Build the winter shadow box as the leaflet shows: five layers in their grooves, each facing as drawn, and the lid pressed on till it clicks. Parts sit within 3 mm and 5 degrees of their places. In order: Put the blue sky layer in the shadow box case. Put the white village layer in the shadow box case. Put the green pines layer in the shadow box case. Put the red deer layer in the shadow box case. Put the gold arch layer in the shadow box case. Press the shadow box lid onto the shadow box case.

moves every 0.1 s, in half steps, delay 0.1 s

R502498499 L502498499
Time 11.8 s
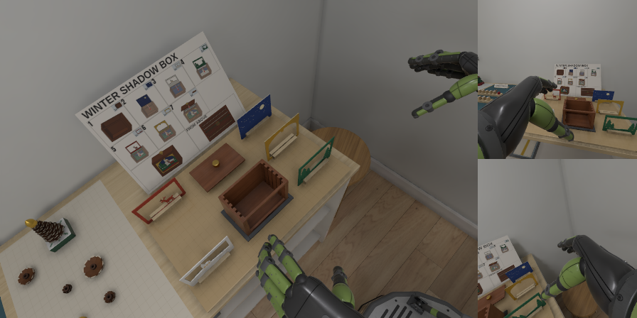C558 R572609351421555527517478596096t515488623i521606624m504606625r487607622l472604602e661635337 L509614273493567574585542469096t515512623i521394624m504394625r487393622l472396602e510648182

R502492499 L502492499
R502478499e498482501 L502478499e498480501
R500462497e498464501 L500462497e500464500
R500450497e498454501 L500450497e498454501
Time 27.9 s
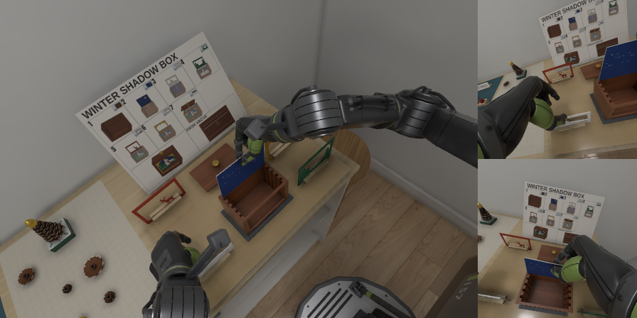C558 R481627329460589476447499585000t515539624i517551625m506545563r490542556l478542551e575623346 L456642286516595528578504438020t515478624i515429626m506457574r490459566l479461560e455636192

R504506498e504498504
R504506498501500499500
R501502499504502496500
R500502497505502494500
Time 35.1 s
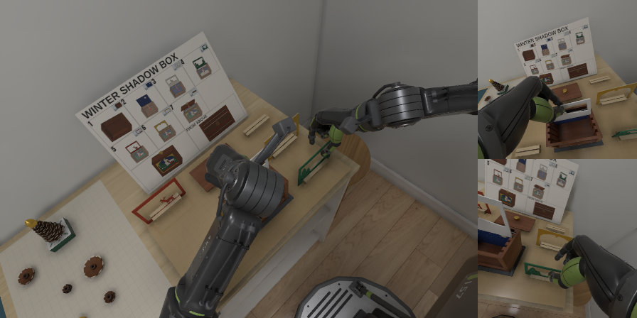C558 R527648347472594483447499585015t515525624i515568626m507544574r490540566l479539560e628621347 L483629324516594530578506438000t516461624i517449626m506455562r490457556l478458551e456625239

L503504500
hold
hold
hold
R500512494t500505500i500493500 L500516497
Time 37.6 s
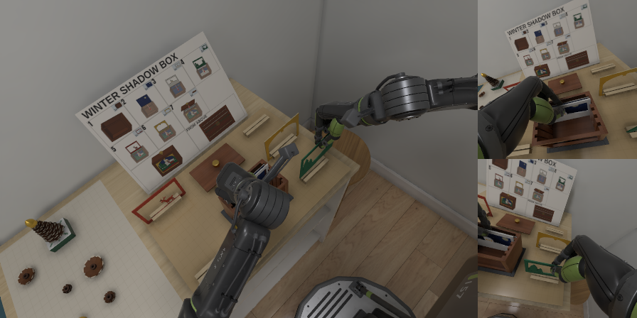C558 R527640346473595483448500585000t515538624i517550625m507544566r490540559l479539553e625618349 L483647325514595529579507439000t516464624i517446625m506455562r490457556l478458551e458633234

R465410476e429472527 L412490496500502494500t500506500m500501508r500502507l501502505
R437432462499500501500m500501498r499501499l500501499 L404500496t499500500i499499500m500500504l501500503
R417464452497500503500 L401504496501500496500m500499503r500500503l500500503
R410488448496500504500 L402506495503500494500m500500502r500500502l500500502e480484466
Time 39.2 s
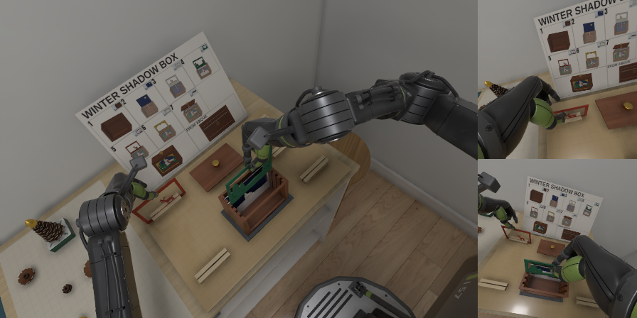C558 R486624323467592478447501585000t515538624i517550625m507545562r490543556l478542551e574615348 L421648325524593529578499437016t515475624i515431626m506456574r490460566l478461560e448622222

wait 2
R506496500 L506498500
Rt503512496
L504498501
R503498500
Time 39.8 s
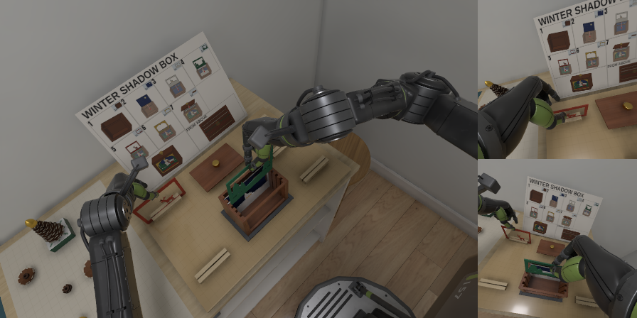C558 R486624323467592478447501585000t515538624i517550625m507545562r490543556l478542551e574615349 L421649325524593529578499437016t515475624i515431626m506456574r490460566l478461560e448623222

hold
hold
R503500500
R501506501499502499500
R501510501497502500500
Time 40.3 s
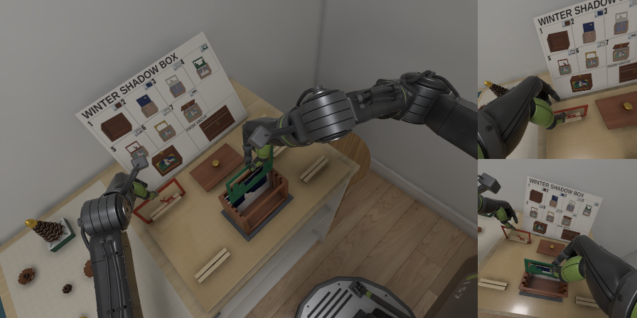C558 R486624323467592478447501585000t515538624i517550625m507545562r490543556l478542551e574615349 L421649325524593529578499437016t515475624i515431626m506456574r490460566l478461560e448623223

R500508500497502500500
R501506501
R503506500
R503508500
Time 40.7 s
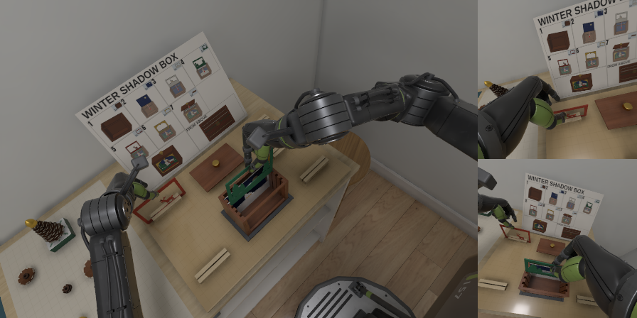C558 R486626324468592477448503585000t515538624i517550625m507545562r490543556l478542551e574616348 L421649325524593529578499437016t515475624i515431626m506456574r490460566l478461560e448623223

R503506500
R503506500
R501504499503500497500
R501502496504500496500
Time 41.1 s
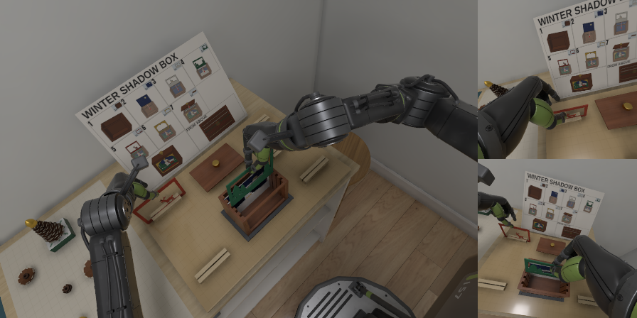C558 R486628324468592477448503585000t515538624i517550625m507545562r490543556l478542551e575617348 L421649325524593529578499437016t515475624i515431626m506456574r490460566l478461560e448623223

R500502494504500496500
R497504494505500494500
R497506494505500494500
R497506494504500496500
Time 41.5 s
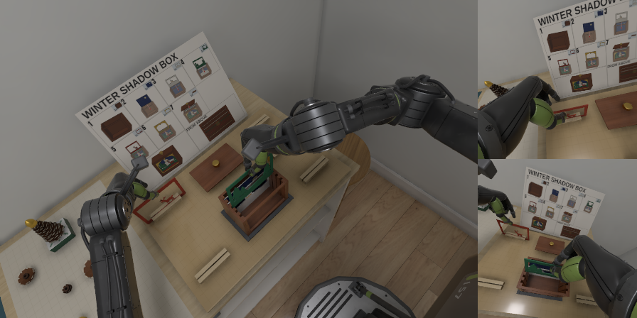C558 R485629323472594481448502585000t515538624i517550625m507545562r490543556l478542551e573616348 L421649325524593529578499437016t515475624i515431626m506456574r490460566l478461560e448623223

hold
hold
R503502500 L504498498t500499500i500503500
R503518500 L504510496499502501500t500495500i500506500
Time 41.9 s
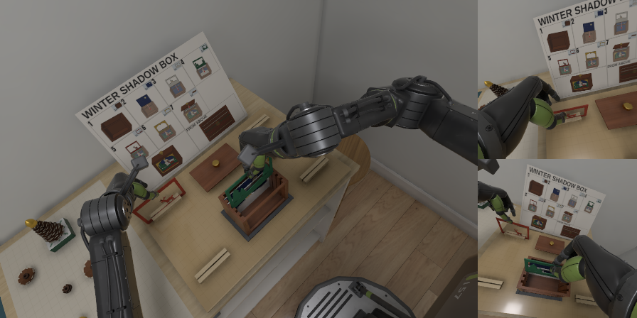C558 R485630322473595482448502585000t515538624i517550625m507545562r490543556l478542551e571616347 L421649325524593529578499437016t515475624i515431626m506456574r490460566l478461560e448623223

R504534498 L503524494t500495500i500507500
R504546498501500501500 L503530497t500495500i500507500
R503550500 L503524500t500496500i501507500
R501552499 L504514498t500496500i501507500
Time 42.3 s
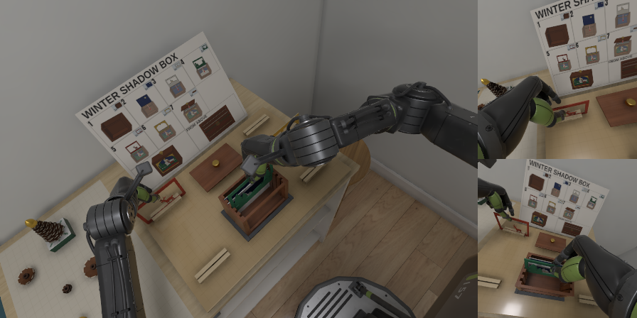C558 R485638322473595482448501585000t515538624i517550625m507545562r490543556l478542551e573620346 L421654324524593528577499436006t515469624i515440626m506456574r490460566l478461560e449624222

R503550500500502500500e514522496 Lt500495500i501507500
R504544498e511516497 Lt500495500i501507499
R503534500 Lt500495500
R503520500 Lt500495500
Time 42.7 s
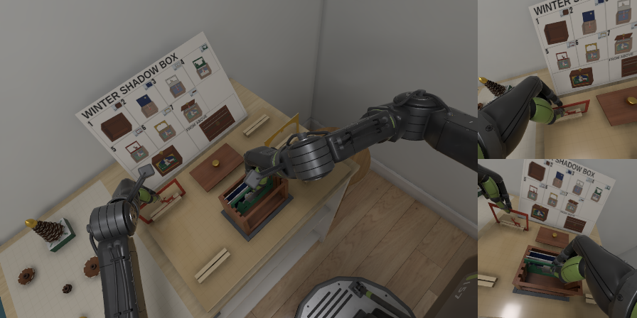C558 R485649322473595482448501586000t515538624i517550625m507545562r490543556l478542551e576625345 L421655324524593528577499436000t515464625i517448626m506456574r490460566l478461560e449625221

L503498500t500498499i500502499
Lt500495498i501507498m500500499r500500499l500500499
Lt501491496i502512496m500500497r500500497l501500497
Lt501489496i502512495
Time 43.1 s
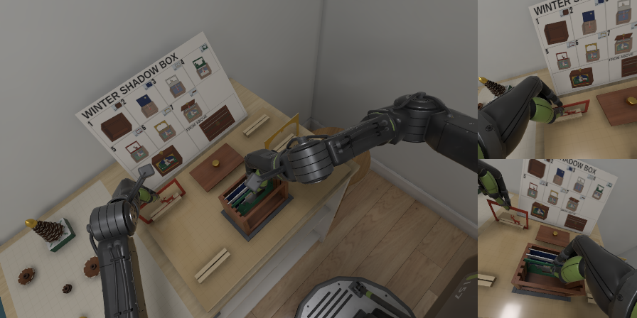C558 R485651322473595482449501586000t515538624i517550625m507545562r490543556l478542551e577626345 L421655324524593528577499436000t515462624i517449626m506456574r490460566l478461559e449625221

Lt501488496i502512495m500500497r500500497l501499497
Rt502510497i501493497 L503494500m500500497r500500497l501499497
Rt501503499i500498499 L503474500i502511496m500500497
R503492500t500499500i500501500 L503450500m500500497r500500497l500500498
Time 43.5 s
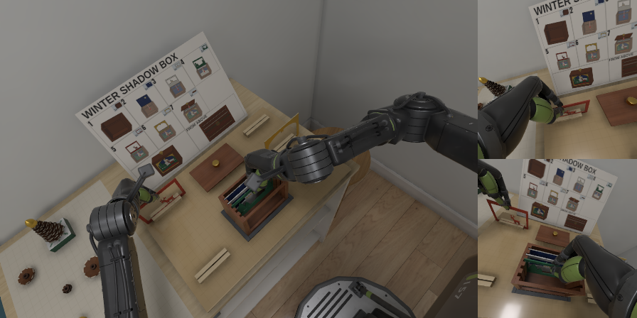C558 R485650322473595482449501586000t515537624i517549625m507545562r490543556l478542551e577626345 L421655324524593528577499436000t515462624i517450625m506456569r490460562l479460555e449625221

R504478501t500498500i499504501 L503424500
R507464507t500496499i499506501 L504410498i502512495m500500497r500499497l500500498
R518462530t500485499i498523500m500499505r500500503l500498504 L506396500e487450518
R531474558501498501500t500484499i498525499m500499506r500499504l500499503 L514398499m500500497r500499498l500499498
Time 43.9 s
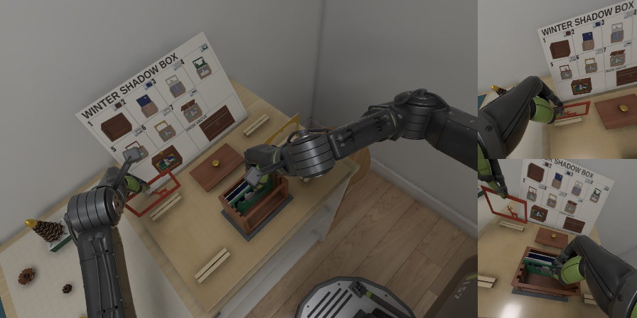C558 R486646324473595482449501586000t515533624i517551626m507545563r490543556l478542551e576625346 L421638324524593528577500437000t515462624i517450625m506456566r490459558l479460553e447620223

R538490577500498503500t500492500i498517499m500499505r500498507l501498505 L537408498
R541502583t500502501i500503500r500499504l501499503 L565428497501502499500
R542508587i500496500m500500506r500501503e573490518 L587456493m500499499r500499499l500499499
R542508584500498503500t500503500r500500502l500500502e571488514 L599484490501500496500
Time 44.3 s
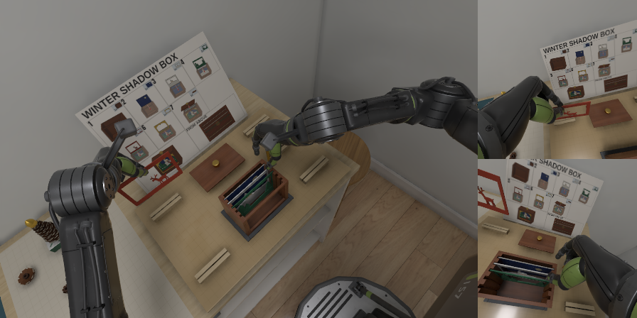C558 R493644340472594482448500585019t515523625i515571626m507543569r490541563l478539556e588622350 L430621324524593529577500436000t515461624i517450625m506456564r490459557l478459551e445612225

R542508587i500498500r500500502e568490508 L606498488
R541506586l500500502e560490506 L606502488501500496500t502489497r499499499
R538506577500500503500r500500501 L607502489
R533506568r500499501l501500502 L607504489501502496500
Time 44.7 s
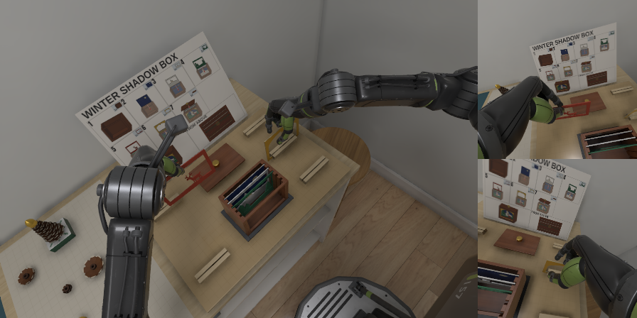C558 R502646359471594482447500585016t515525624i515569625m507544574r490541565l478539558e603620352 L452620321526592530577499437000t515462624i517450625m506455563r490458556l478458550e446614225

R527504551 L606500491503502497500
R519502536500500500500r500499501 L604502489503500497500
R509500517 L597506488501500496500e513508528
L586510489
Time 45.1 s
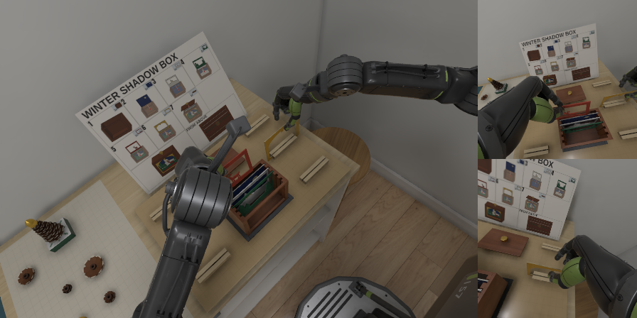C558 R507648369471594482447500585016t515525624i515568625m507544574r490540566l479539560e610619352 L475621319528591532577499437000t515461624i517450625m506455563r490457556l478458550e449618229

L565514491
L542518492
L520512496
L506502497
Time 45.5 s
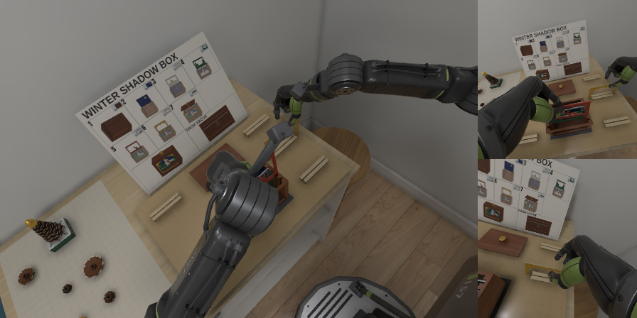C558 R507648370470594482447500585016t515525624i515568625m507544574r490540566l479539560e610618352 L487624318529590532577498436000t515461624i517450625m506455563r490457556l478458550e451620234

hold
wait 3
R498496496 L498498496
R497496494 Lt503488496
L498498496
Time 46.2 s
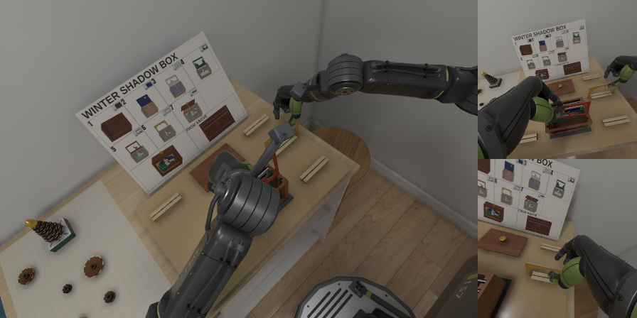C558 R506648369470594482447500585016t515525624i515568625m507544574r490540566l479539560e610618352 L487624318529590532577498436000t515461624i517450625m506455563r490457556l478458550e451620234

hold
hold
hold
L500500500503496500500
L501504501506492500500
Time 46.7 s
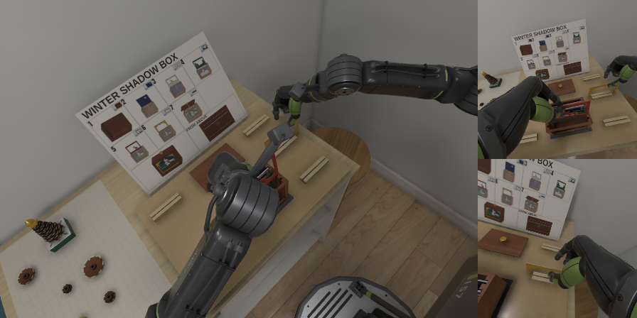C558 R506647369470594482447500585016t515525624i515568625m507544574r490540566l479539560e610619352 L487624317529590532577498436000t516461624i517450625m506455563r490457556l478458550e451620234

L503506500504492501500
L501506499
L500506497
L500508497
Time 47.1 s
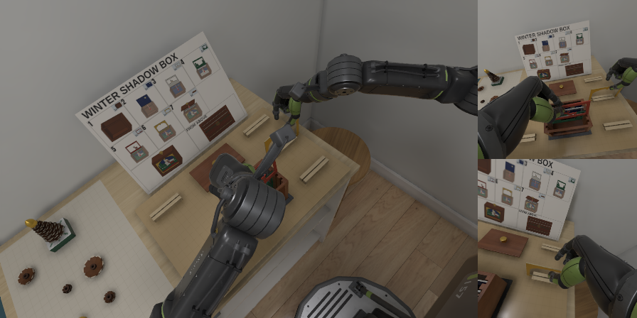C558 R506647369470594482447500585016t515525624i515568625m507544574r490540566l479539560e610618352 L487626318527590535580500440000t516461624i517450625m506455563r490457556l478458550e452622234

L500506497
L500506497
L501504499497500503500
L503504500496500504500
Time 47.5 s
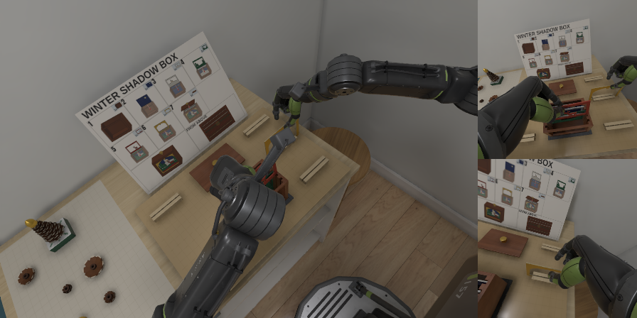C558 R506647369470594482447500585016t515525624i515568625m507544574r490540566l479539560e610618352 L487627318527590535580500440000t516461624i517450625m506455563r490457556l478458550e452623233

L506504503495500506500
L506504503495500506500
L506504503496500504500
L504504501497500503500
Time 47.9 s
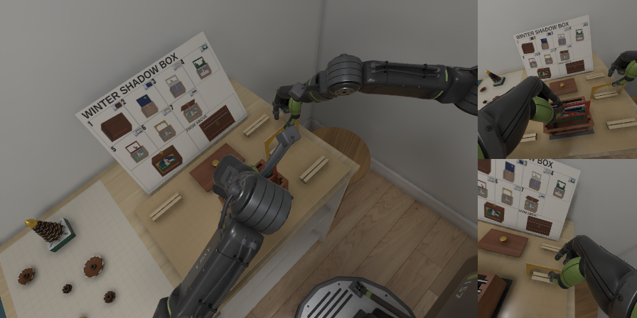C558 R506647369470594482447500585016t515525624i515568625m507544574r490540566l479539560e610618352 L488629319524592532580500440000t516461624i517450625m506455563r490457556l478458550e453622236

L503502500
hold
hold
R503514497t500505500i500495500 L501518496
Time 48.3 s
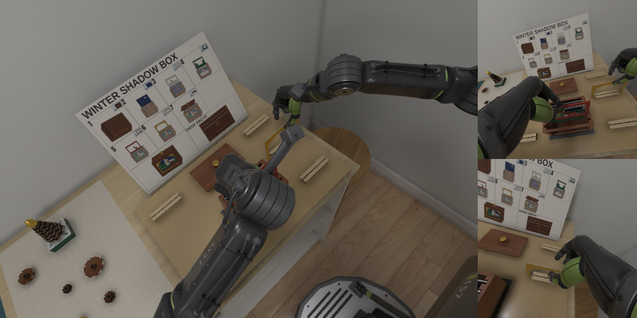C558 R506647369470594482447500585016t515525624i515568625m507544574r490540566l479539560e610618352 L488630319522593531580501440000t516461624i517450625m506455563r490457556l478458550e453622237

R503530497 L501538496
R503536497t500505500i500495500 L501550496501502501500
R500528497t500504500i501494500 L500552497
R500516497t500504500i501494500 L500552497i501511496e502522477
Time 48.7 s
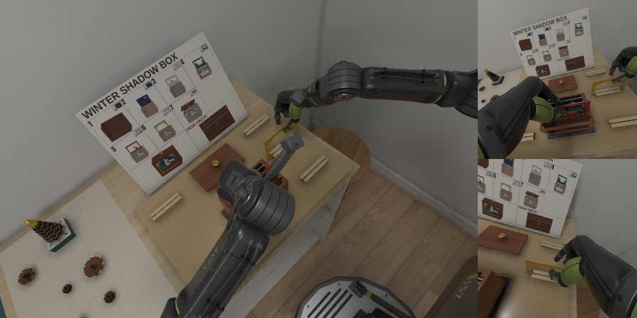C558 R507653369470594482447500585009t515530624i515564626m507544574r490540566l479539560e610621351 L488637319522593531579501439000t516461624i517450625m506455563r490457556l478458550e454626234

Rt500504500i501494500 L500552497
Rt500504500i500494500 L500546497
Rt500504500i500494500 L500536497
Rt500504500i501494499 L500518497
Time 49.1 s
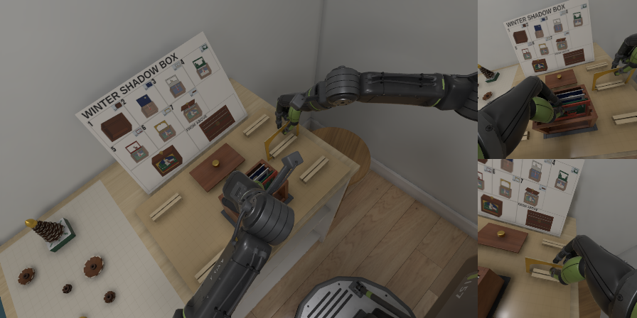C558 R506655369470594482447500585001t515534624i516557626m507544574r490540566l479539560e611622351 L489648319522592531579501439000t516461624i517449625m506455563r490457556l478458550e455631230

Rt500504500 L500506497
Rt499505500
Rt500503499i500496499
Rt501507497i501491497m500500498r500501498l500500498
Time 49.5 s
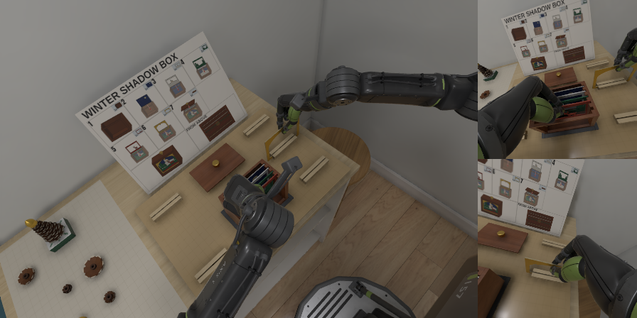C558 R506655369470594482447500585000t515538625i517552626m507544574r490540566l479539560e611622351 L488651319522592531579501439000t516461624i517449625m506455563r490457556l478458550e455632229

Rt501510496i502487495m500500497r500500497
Rm500500497r500500497l501500497
Rt501511496i502489496m500500497r500500497
R500494497m500500497r500500497l501501497 Lt502491497i502508497
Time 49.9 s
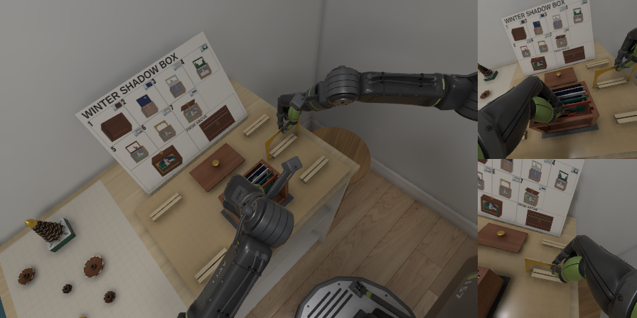C558 R506655369470594482447500585000t515538624i517550625m507544571r490540563l479539558e611622351 L488651319522592531579501439000t516461624i517449625m506455563r490457556l478458550e455632229

R500476497m500500497r500500497 Lt501497499i501503499
R500452497 L500492497t500501500i500499500
R501428499m500500497r500501497l500500498 L499476499500502500500t500503500i499497500
R501410496 L493460505t500505500i499496500
